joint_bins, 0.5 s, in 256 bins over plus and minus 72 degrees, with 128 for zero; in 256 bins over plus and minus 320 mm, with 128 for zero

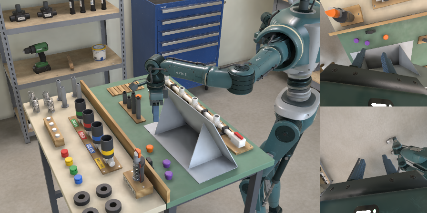R joints 89 97 -109 133 -103 76 -37, 269 -380 151, -1 0 -100, -96 27 1, 50. L joints 69 89 -70 84 89 -89 32, 372 586 230, 0 0 -100, 60 -80 0, 46. Torso joints 490. Base. Camera -270 1593 997, 45 -73 -52, -85 -53 1

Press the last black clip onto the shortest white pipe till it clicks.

128 128 128 128 128 128 128 116 125 118 99 107 135 159 146 107 128 128 128 128
